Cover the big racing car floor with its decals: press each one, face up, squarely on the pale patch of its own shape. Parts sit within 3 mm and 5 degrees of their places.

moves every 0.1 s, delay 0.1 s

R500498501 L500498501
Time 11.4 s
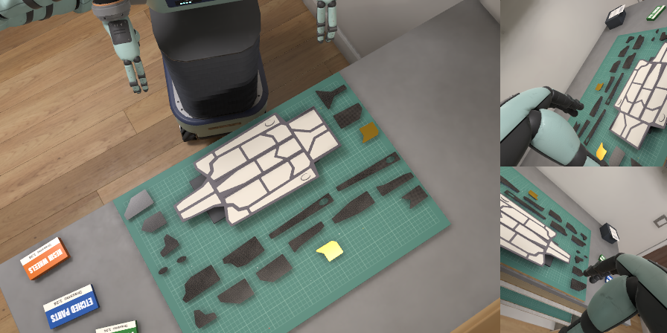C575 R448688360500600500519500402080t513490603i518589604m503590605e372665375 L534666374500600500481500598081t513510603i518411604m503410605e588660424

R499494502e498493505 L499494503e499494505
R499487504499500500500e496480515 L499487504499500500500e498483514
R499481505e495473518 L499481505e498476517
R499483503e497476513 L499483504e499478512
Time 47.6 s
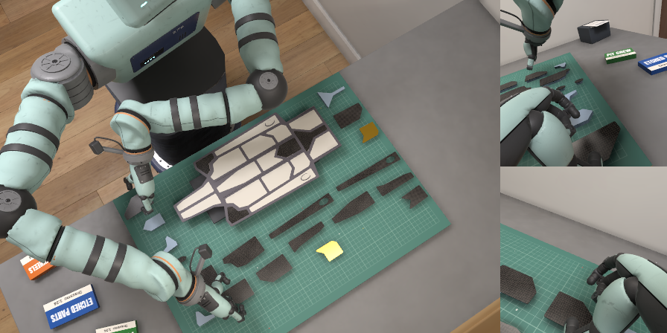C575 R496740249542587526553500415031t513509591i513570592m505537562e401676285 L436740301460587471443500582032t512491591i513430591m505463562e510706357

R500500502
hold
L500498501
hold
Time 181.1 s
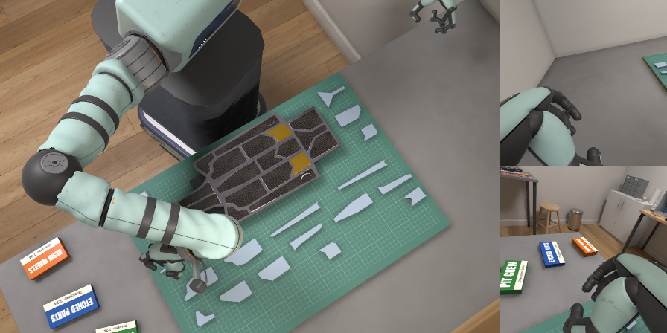C575 R458721260483587453407500536010t515523590i515556591m506537562e423662296 L607718401473587458416500554026t513488591i513434592m506463562e570682501

hold
hold
hold
hold
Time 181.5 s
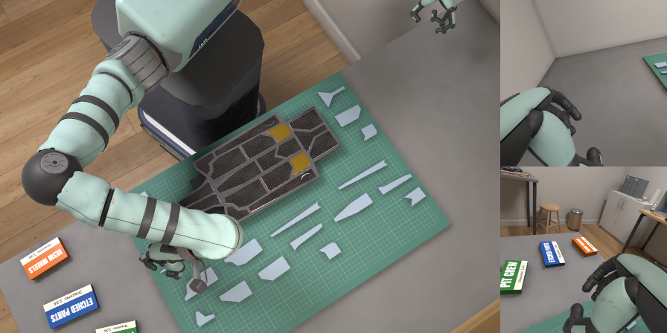C575 R458721260483587453407500536010t515523590i515556591m506537562e423662296 L607718401473587458416500554026t513488591i513434592m506463562e570682501

hold
hold
hold
hold
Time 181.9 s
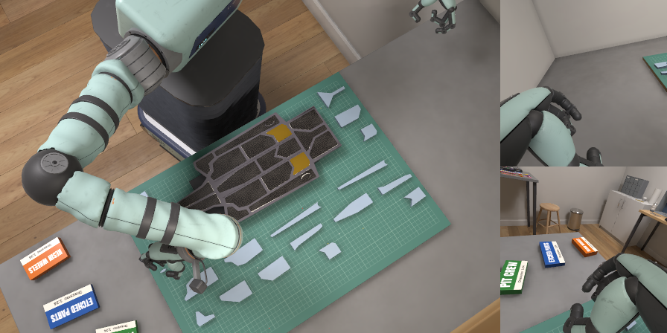C575 R458721260483587453407500536010t515523590i515556591m506537562e423662296 L607718401473587458416500554026t513488591i513434592m506463562e570682501

done
